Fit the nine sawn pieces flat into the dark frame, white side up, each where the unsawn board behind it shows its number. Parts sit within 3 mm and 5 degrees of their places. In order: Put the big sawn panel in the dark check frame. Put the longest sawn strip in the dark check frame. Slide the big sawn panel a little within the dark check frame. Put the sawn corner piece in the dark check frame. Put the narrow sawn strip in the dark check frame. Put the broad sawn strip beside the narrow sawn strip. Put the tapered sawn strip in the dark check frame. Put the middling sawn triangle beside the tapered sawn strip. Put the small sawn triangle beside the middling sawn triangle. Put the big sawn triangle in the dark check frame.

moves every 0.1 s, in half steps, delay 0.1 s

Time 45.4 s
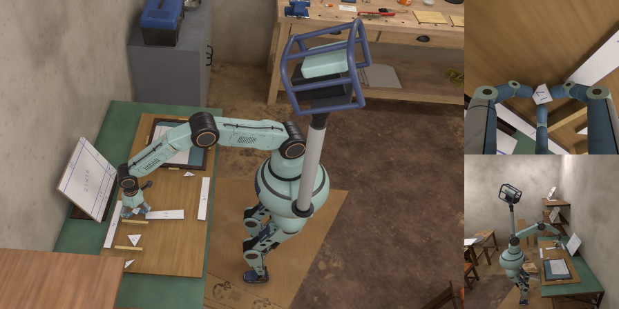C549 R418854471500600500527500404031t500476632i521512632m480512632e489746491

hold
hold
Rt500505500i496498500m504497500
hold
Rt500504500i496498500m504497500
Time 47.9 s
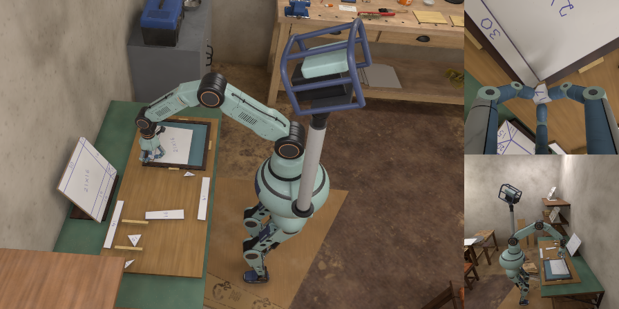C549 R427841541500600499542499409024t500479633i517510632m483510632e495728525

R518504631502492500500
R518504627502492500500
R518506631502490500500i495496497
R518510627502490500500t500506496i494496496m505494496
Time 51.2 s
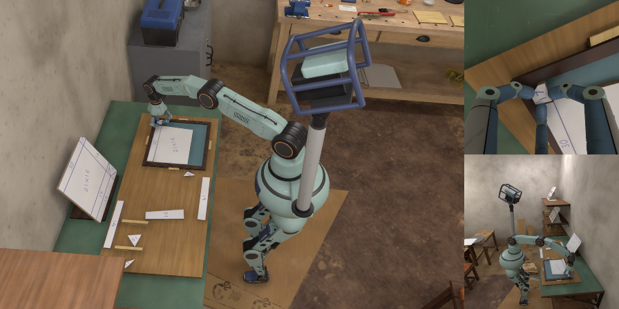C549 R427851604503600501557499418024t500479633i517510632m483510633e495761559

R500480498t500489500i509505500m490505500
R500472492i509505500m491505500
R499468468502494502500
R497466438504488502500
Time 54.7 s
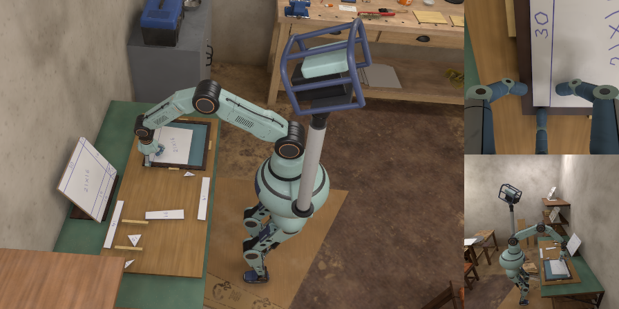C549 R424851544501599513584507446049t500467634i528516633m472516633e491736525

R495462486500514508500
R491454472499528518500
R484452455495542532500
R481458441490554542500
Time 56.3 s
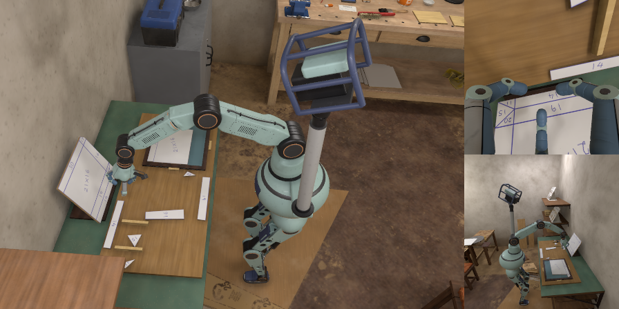C549 R402837489484599493427484434049t500467634i528516633m472516634e491735503

R482522463495536474500
R491520476497524486500
R495512486500514494500
hold
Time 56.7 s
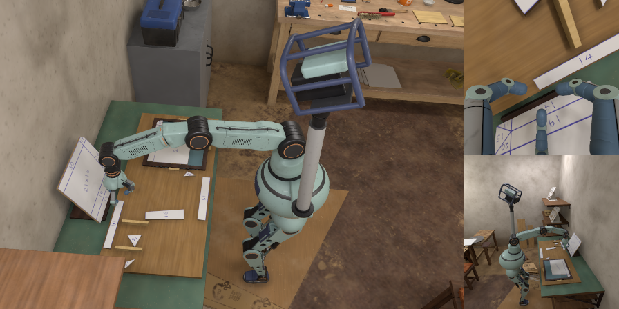C549 R399842481500600492411496455049t500467634i528516633m472516634e483760498

hold
hold
hold
B500502500
B500508500
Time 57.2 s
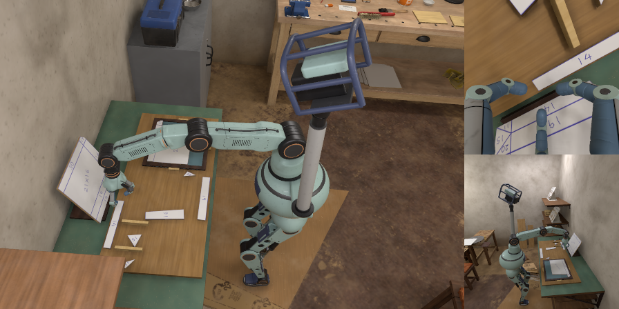C549 R399842481499600492411496455049t500467634i528516633m472516634e483760498

B501515500
B501521500
B501526500
B501530500
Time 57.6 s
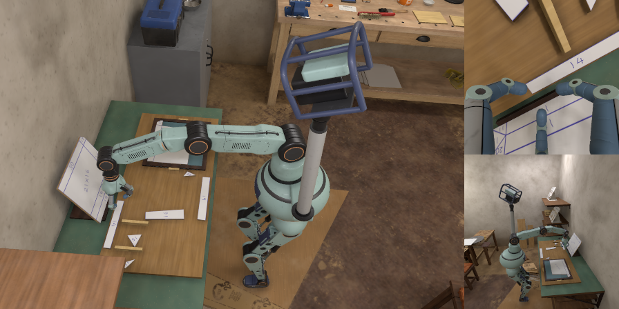C549 R399842474499600492411496455049t500467634i528516633m472516634e483760490

B502532500
B502534500
B502534500
B501533500
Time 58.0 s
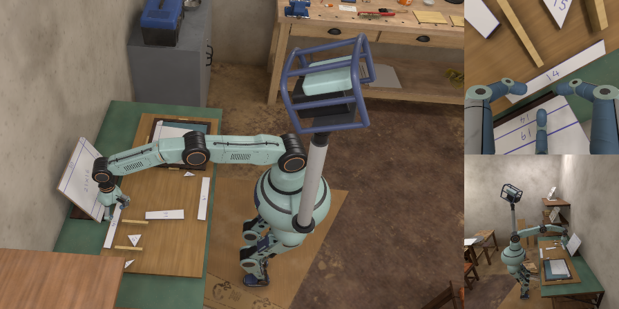C549 R398842461499600492411496455049t500467634i528516633m472516634e482760479

B501530500
B501527500
B501522500
B501517500
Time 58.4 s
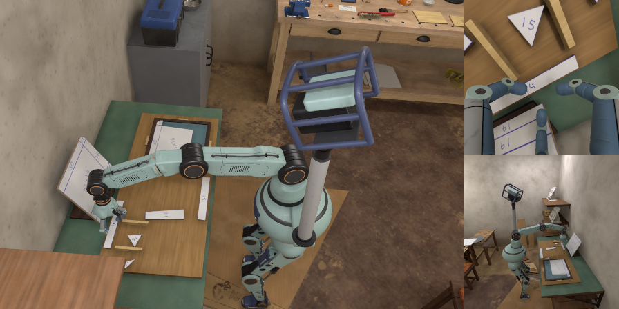C549 R397842448499600492411496455049t500467634i528516633m472516634e481760465

B501511500
hold
hold
hold
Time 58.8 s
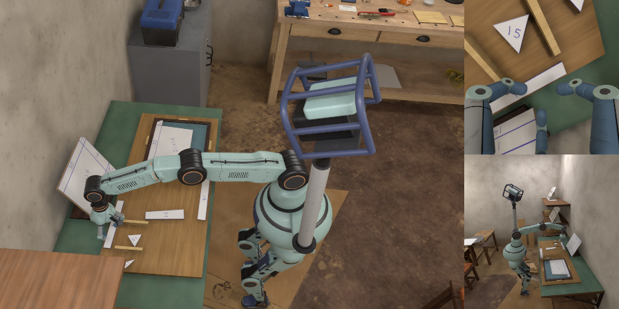C549 R396842442499600493411496455049t500467634i528516633m472516634e480760460

R504512504t500502499i499499499m501499499 B500501500
R506524506t500504498i495497498m505497498
R506532508t500501500i499499500m501499500
R506536508t500503498i496498498m504498498
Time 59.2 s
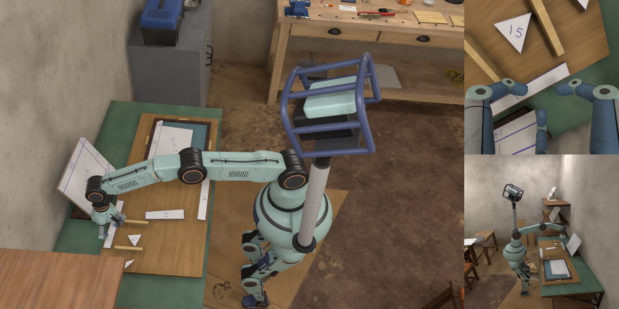C549 R397844443499600492411496455046t500469633i527515633m473515633e480760460

R504536506t500498501i499500500m501500500
R500532502t500501500i496498498m504498498
R500524500t500502501i500500501m500500501
R500514500t500501500i498499500m502499500
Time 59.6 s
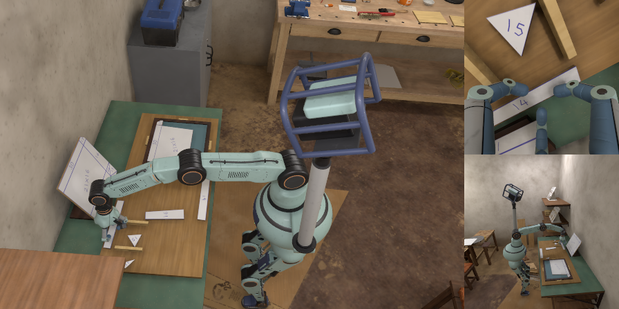C549 R398852444499600492411496455041t500469633i524514632m476514632e480763461

R500506500t500502500i501500501m499500501
hold
Rt500501500
hold
Rt500505500i497498501m504498500
hold
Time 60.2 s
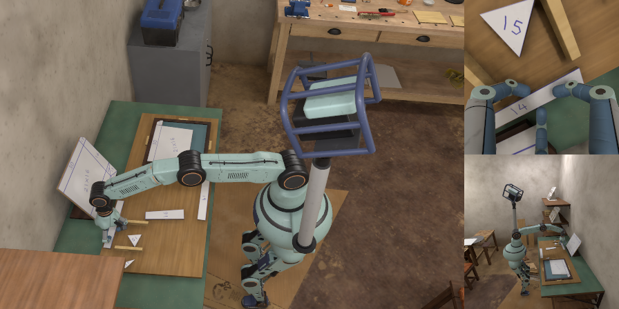C549 R398854444499600492411496455039t500472633i523514632m476514632e480764461

Rt500505500i497498501m504498500
Rt500499500i496498501m500500501
Rt500500498i499499499m502498498
Rt500503497i497498498m506496496
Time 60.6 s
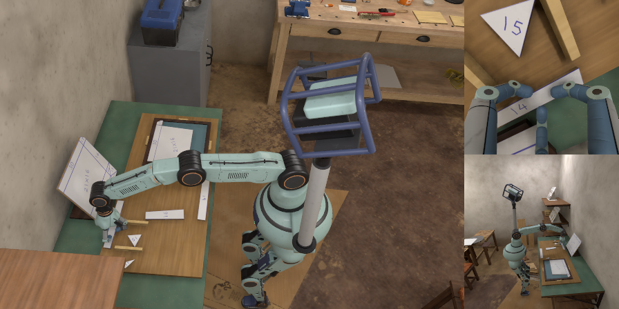C549 R398853444499600492411496455032t500476633i520512632m479513633e480764461

Rt500505497i494497496m509495495
Rt500503498i497498498m506496497
R500500500t500504498i498499499
R500496500i499499500m506494496
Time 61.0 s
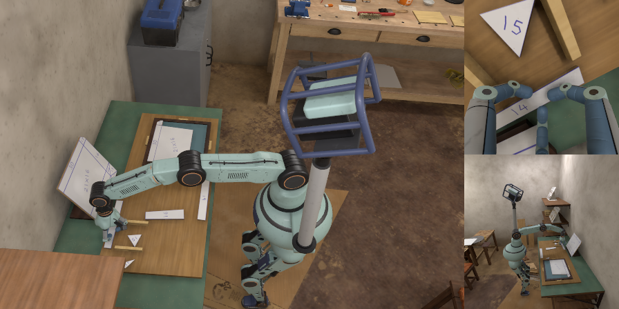C549 R398854444499600492411496456028t500476632i515509629m480513632e480764461

R500492500t500505498
R500480502t500507498i497498500m507492496
R504468506500504500500i497499499
R515462525500518498500
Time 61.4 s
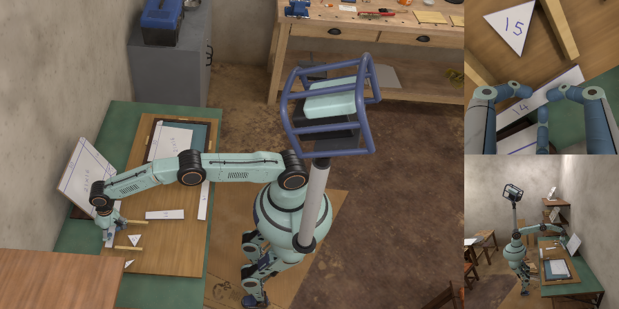C549 R398852445499600492411496455026t500476632i514508629m481514632e480762461

R530464549502534496500
R547466576502550496500i501500501m505491496
R560472593502562496500
R567478603504570496500t500506496m504491496
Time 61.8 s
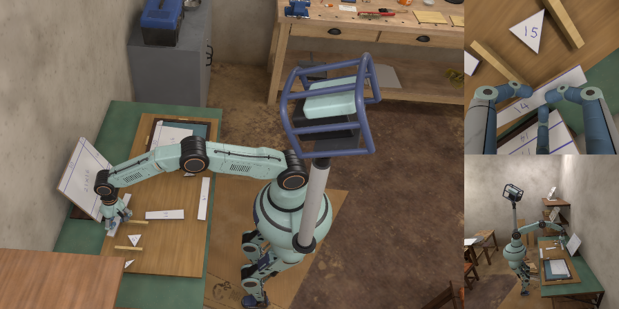C549 R404844454499600493403498478024t500476633i512507628m482514633e483746466

R567484607504572494500i502501501m503491497
R567488607504572494500t500505497m502492497
R569490609504574496500
R569492607504574496500i502501501
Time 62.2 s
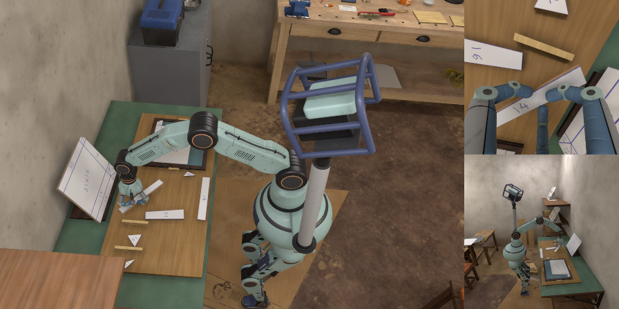C549 R419840478499600495405501531026t500476633i514508629m481513633e491729477

R567494607504572496500i501501501
R567496607506574498500m505492496
R569498607506574498500t500506497i499500500
R569498609504574498500m506492495
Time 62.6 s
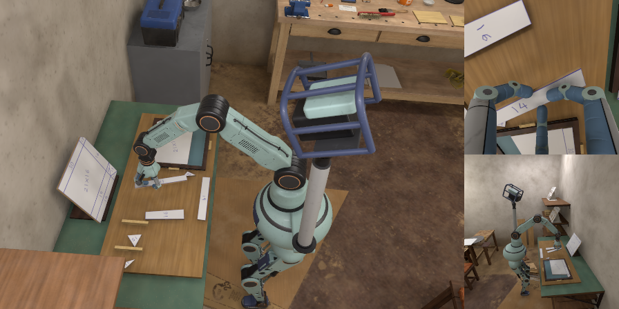C549 R433839501499600498436501577027t500476633i515508630m480513633e498720488

R569500609504574498500i499499499
R567500609504574500500t500506496
R567502607504572500500
R569504607506572500500
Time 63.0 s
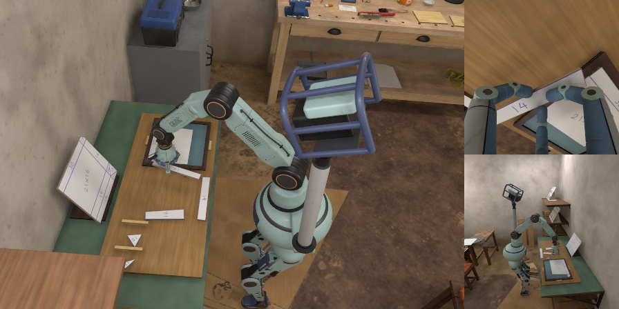C549 R449839525499600501487499599026t500476633i514508629m480513633e505715499

R567504605506572500500
R567506605504572502500
R567508607504572502500
R567510605504572502500m507491495
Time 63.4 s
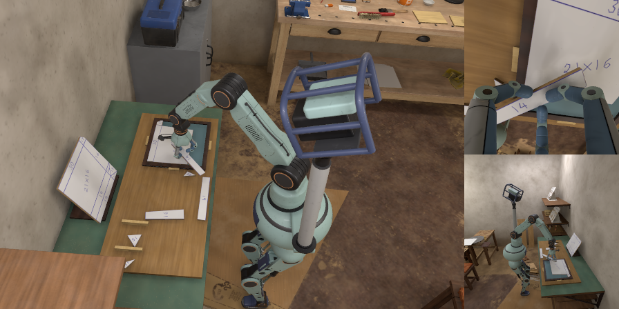C549 R464840548500600504541497591026t500476633i514508629m480513633e511715510

R560510597506566502500
R552512582504556502500
R541514566504546502500
R528516547504532502500
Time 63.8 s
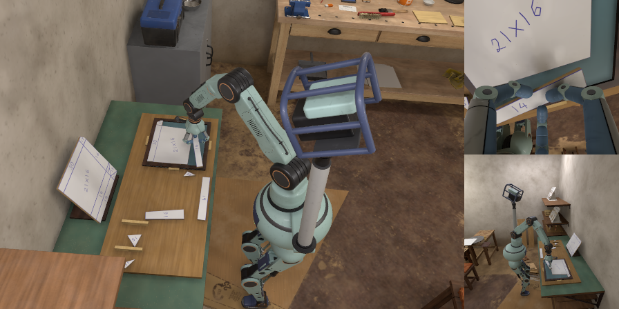C549 R478843571501600506582496556026t500476633i514508629m480513634e517718523

R517514527502520502500
R509510512
hold
R500500500
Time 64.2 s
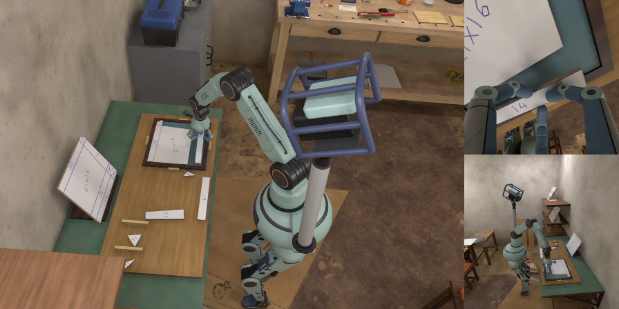C549 R482846577500600507589496545026t500476633i514508629m480513634e518720526

hold
R500502500
R500516502490500498500
R498526504482502497500
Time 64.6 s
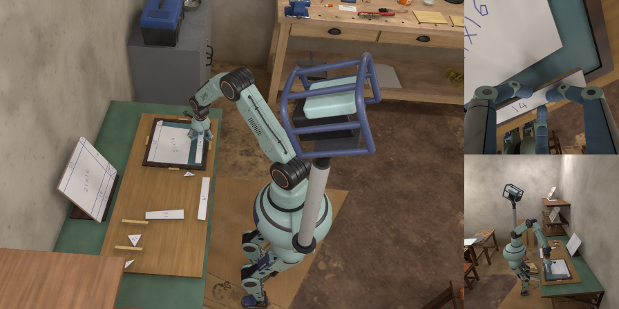C549 R482846577501600506589497546026t500476633i514508629m480513634e518720526

R498524506
R500516502496500500500
R502510498
R502510498502500500500
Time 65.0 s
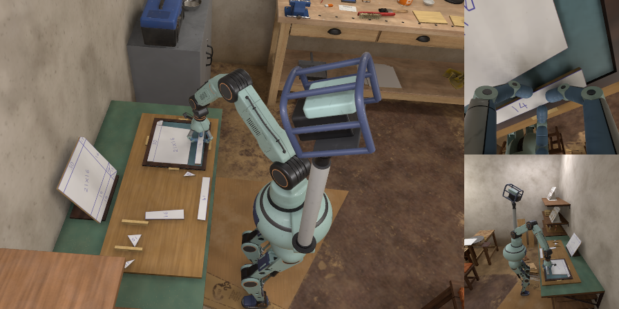C549 R481851577502600499589499545026t500476633i514508629m480513634e516725530

R508506494
R513502487
R510498490
hold
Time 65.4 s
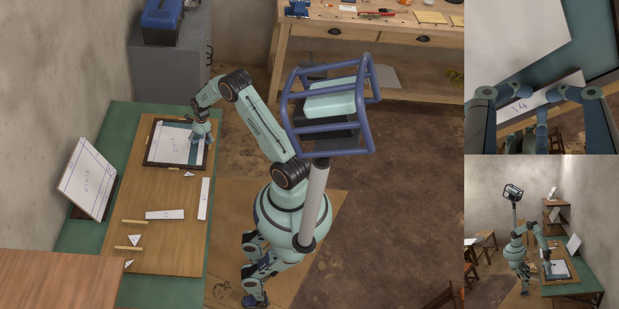C549 R483852575502600500589499545026t500476633i514508629m480512634e517725530

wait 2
Rt500504498m505494497
R500498500t500501499m501498499
R500496500t500499500i501501500m499501500
R500492500t500496500i503502500m497502500
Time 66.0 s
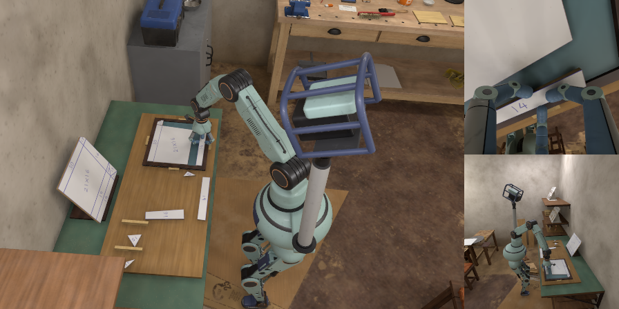C549 R483852575502600500589499545026t500476633i514508629m479513634e517724529

R500482498t500494501i506504501m495503500
R500472496500498502500t500493500i511506502m494503499
R499464482506492508500i510506503
R498458462515486513500
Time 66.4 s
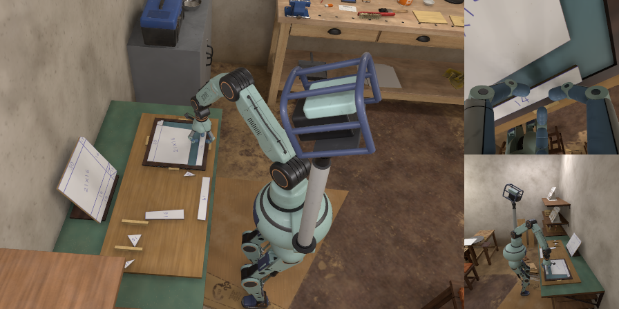C549 R483847574500600500589499546041t500469633i522512630m474515633e519719526

R495456436523476521500
R494458414525468525500i502501501
R498468398517462517500t500501500
R497480386506458506500
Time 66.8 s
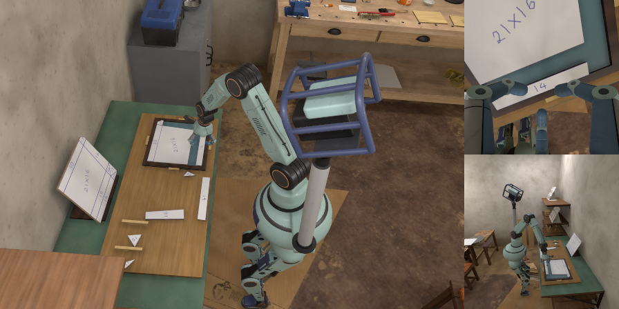C549 R482839562486598514580503560047t500468633i526515632m473516633e523707515

R497490380498456498500
R499496378496456494500
R501500376494456494500
R503502378492458494500
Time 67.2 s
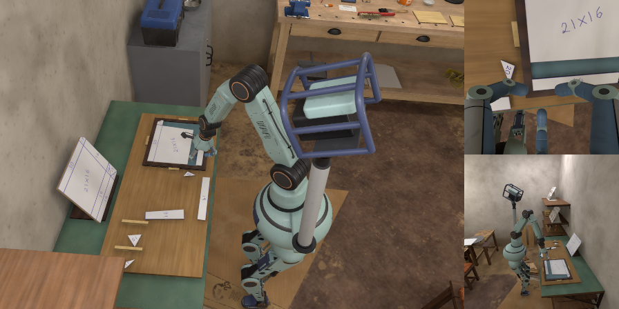C549 R481836533481598510553502585047t500469633i527515633m473516633e526698499

R509504378492460492500
R515508377492460490500
R517512385490464490500
R519514395489468488500
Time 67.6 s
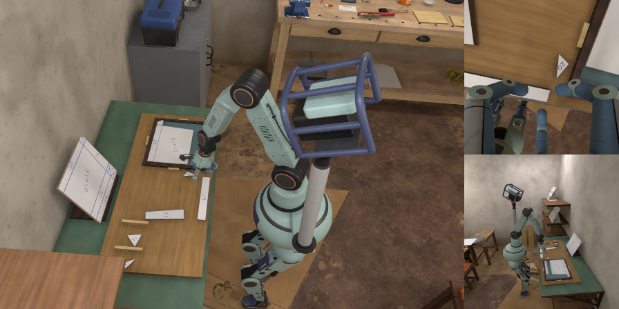C549 R483837510484599501529504596047t500469633i527515633m473516633e526697491

R518518413491472484500
R517520433491478480500
R514518453493486484500
R509516472496492492500
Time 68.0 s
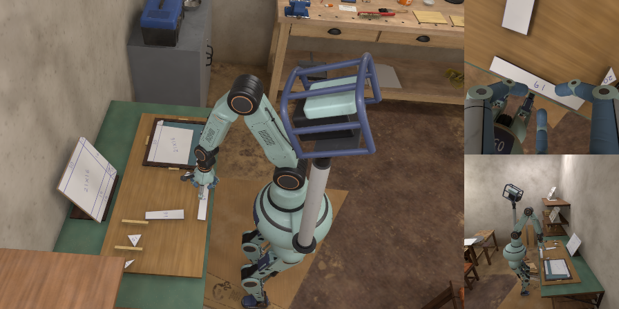C549 R488841490495600493509507599047t500469633i527515633m473516633e522698485

R505510488498496496500
hold
hold
hold
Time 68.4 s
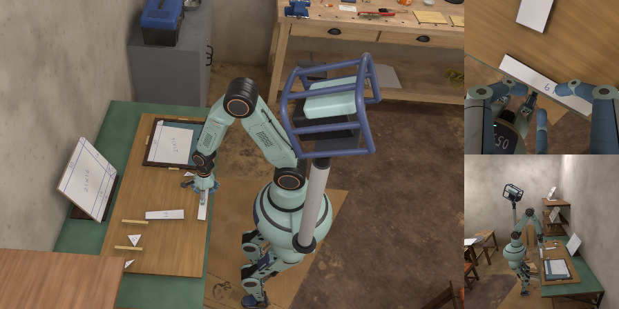C549 R490843486500600491505509599047t500469633i527515633m473516633e519699484

hold
R498522500
R498542500
R498546502
R500538502
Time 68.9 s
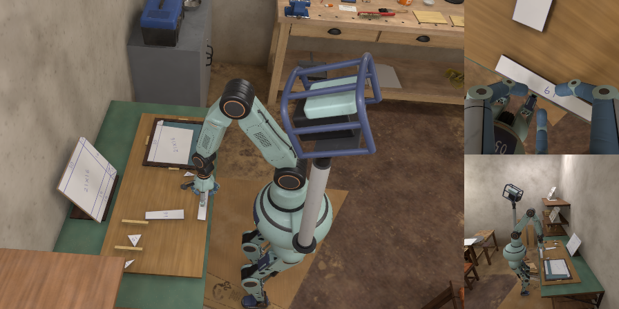C549 R489848487500600491505509599047t500469633i527515633m473516633e515703485

R500526500
R500514500
R500506500
hold
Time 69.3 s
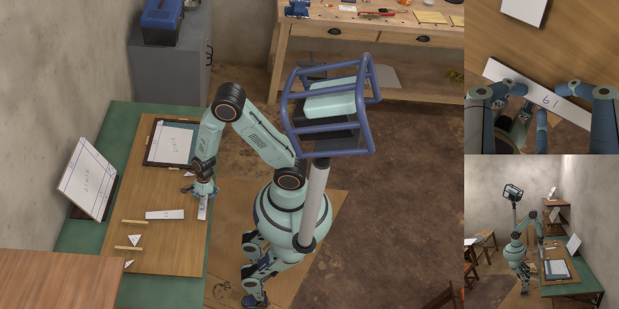C549 R489854487500600491505509599047t500469633i527515633m473516633e509707486

hold
Rt500504500i496498500m504497500
hold
Ri496498500m504497500
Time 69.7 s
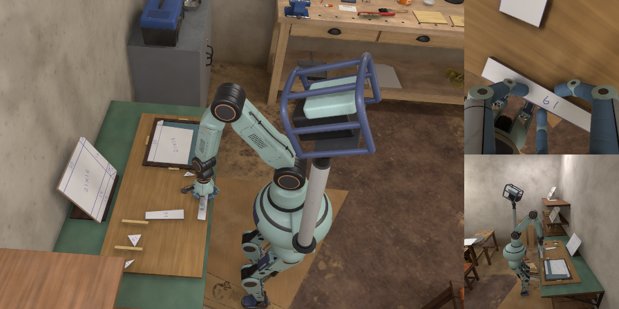C549 R489854487500600491505509599041t500472633i524514633m475514633e509707486

Ri499499500m501499500
Rt500503499i497498498m504498498
Rt500505498i494497497m506497497
Ri494497497m507497496
R500496500t500503498i493497496m507497496
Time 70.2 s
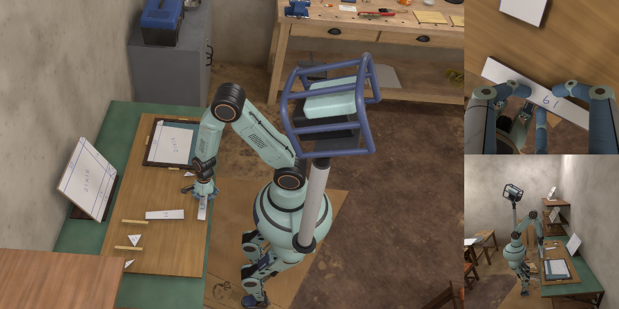C549 R489854487500600491505509599036t500475632i524512632m476513633e509707486

R500490500t500502499i492497496m508497496
R500480504500496500500t500502499
R498472510500488502500m509498496
R493468528502470504500
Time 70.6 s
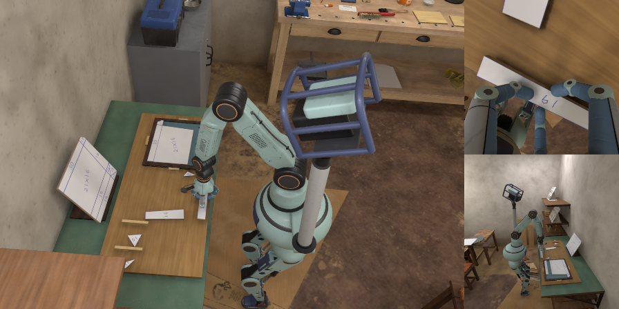C549 R489852487500600491504509600033t500479630i524510632m476510632e511706486

R490466544502452504500
R489470559504438504500
R489478567504430504500
R487484569504426504500
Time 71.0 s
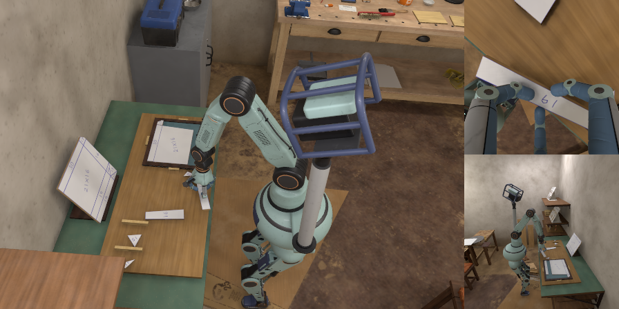C549 R487845496499600493471507596032t500479630i524510632m476510632e517701489

R487488571506426504500
R489490569506426504500m508499496
R487492569506426502500
R487494569506426502500
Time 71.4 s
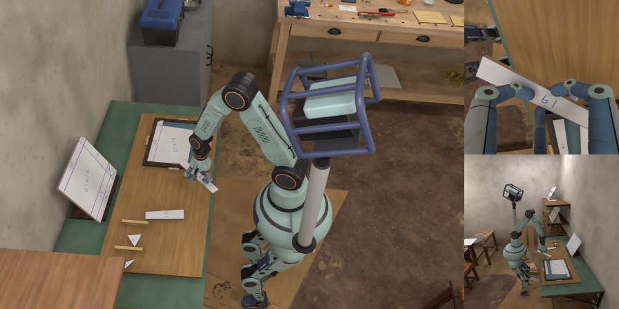C549 R485842511499600496425502566032t500479630i524510632m476510632e519701495

R487498569504426502500
R489498569504424500500
R489498569506426500500
R487500569506426500500
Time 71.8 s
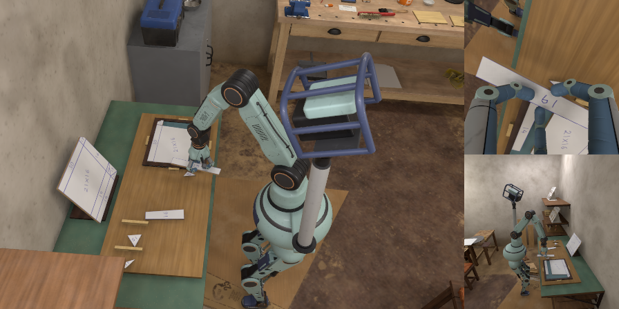C549 R482841528500600499400500508032t500479630i524510632m476510632e519705503

R487502567506426500500
R489502567504426500500
R487502569504426498500
R487506569506426498500
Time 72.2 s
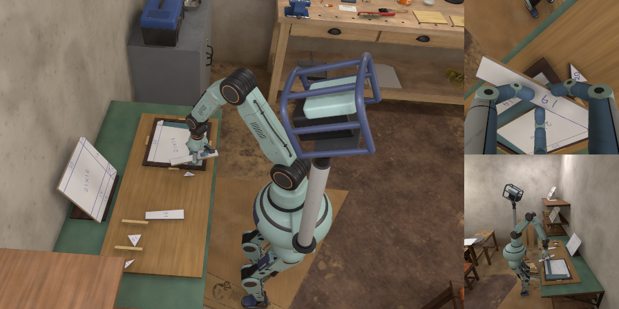C549 R480841542500600502408500460032t500479630i524510632m476510632e518707508

R487506569506424498500
R489506569506426496500
R489510569506426496500
R487514567504428496500
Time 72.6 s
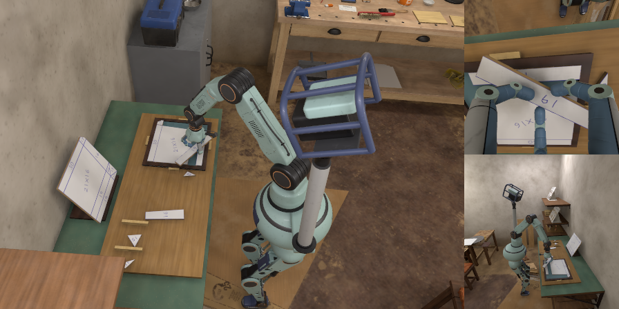C549 R477842557500600505443504418032t500479630i524510632m476510632e516713515

R489516561504434496500
R492518546504450498500
R495518528504468498500
R499512512502484498500
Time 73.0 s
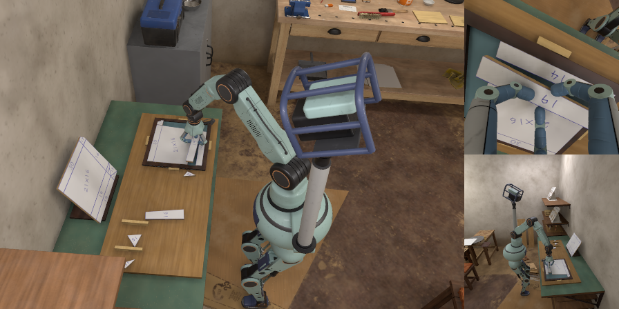C549 R475846570500600507487507401032t500479630i524510632m476510632e514719522

hold
hold
R500508498496502502500
R500516498492504502500
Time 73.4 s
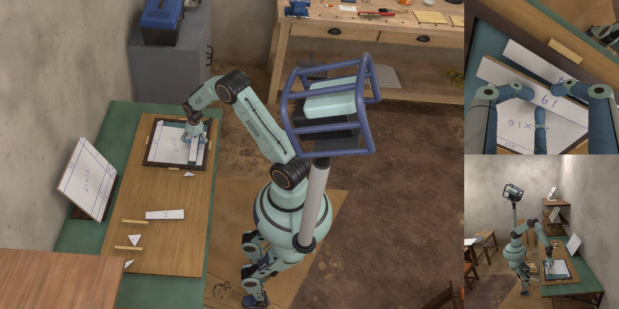C549 R475847571501600508495508400032t500479630i524510632m476510632e514721523

R500518500
R502514500
R500510498
R500508498502500500500
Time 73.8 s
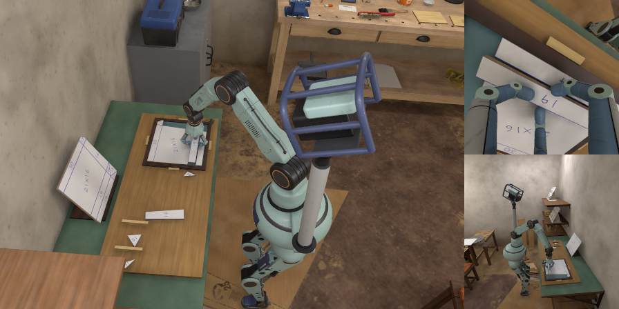C549 R475850571500600505493505400032t500479630i524510632m476510632e513723525

R500504492
R499502486
R500500490
hold
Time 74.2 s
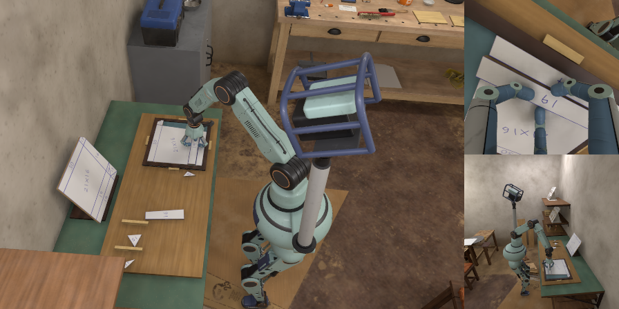C549 R475852569500600506493506400032t500479630i524510632m476510632e513723524

hold
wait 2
R500498500t500499501i493499497m507499497
Rt500494503i498502500m502502500
R500494500t500489504i503505502m496505502
